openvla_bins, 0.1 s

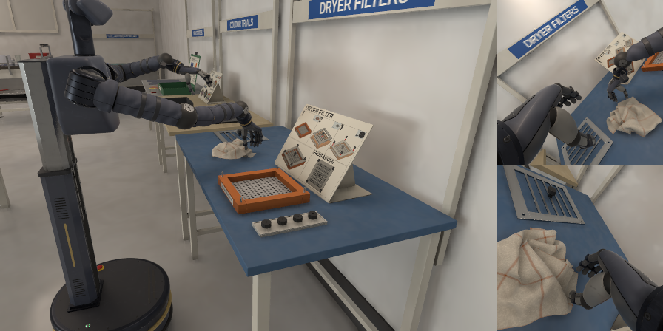R 4 -98 1595, 0 94 35, 52 -30 80, 44, tips 15 18 124, 21 76 126, 4 77 125, -12 77 122, -27 80 109. L -237 -383 1637, 43 87 26, -89 35 29, 80, tips 15 1 124, 21 -94 125, 4 -94 125, -13 -94 121, -27 -94 107. Base. Camera 1388, 0 -93 -36

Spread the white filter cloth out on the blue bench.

128 135 131 129 125 127 120 128 128 128 128 128 128 128 128 128 128 128 128 128 128 128 128 128 128 128 128 128 212 128 128 128 128 128 128 128 128 128 128 128 128 128 128 128 128 128 128
